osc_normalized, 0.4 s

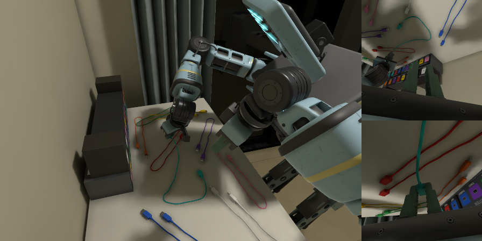R 543 -220 851, 21 -46 -86, 91 42 0, 16. L 488 159 1092, 30 -41 -86, 80 60 -1, 14. Base. Camera 668 521 1433, -19 -81 -56, -97 25 -2

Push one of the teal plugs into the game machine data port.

[0.166, -0.469, 0.007, -0.006, 0.004, 0.538, 0.86, 0.000, 0.000, 0.000, 0.000, 0.000, 0.000, 0.74, 0.000, 0.000, 0.000]
